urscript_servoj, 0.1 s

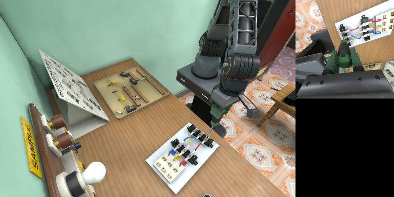R joints -44 13 109 -1 56 -42, 362 291 1025, 4 2 -100, 100 -6 4, 31. Torso joints 498. Base. Camera 796 447 1484, -41 -56 -72, -81 58 0
servoj([-0.7714, 0.2272, 1.8995, -0.0120, 0.9720, -0.7296])
rq_move(171)
set_torso([0.498])
set_base([0.000, 0.000, 0.0000])

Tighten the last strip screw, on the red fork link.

servoj([-0.7594, 0.2303, 1.8963, 0.0157, 0.9726, -1.2887])
rq_move(196)
set_base([0.000, 0.000, 0.0003])
